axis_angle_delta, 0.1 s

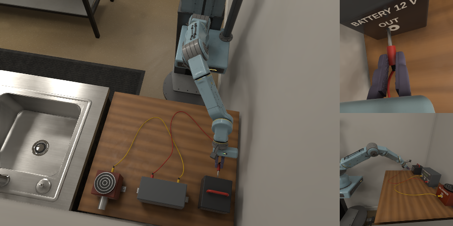R 815 183 69, 73 10 -67, -3 -99 -17, 12. Base. Camera 1098 -10 1129, -42 -5 -90, -17 98 2

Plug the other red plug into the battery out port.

position: 0.0 -0.1 -1.8; rotation: -0.18 0.76 0.63 0.9; gripper: 0.0
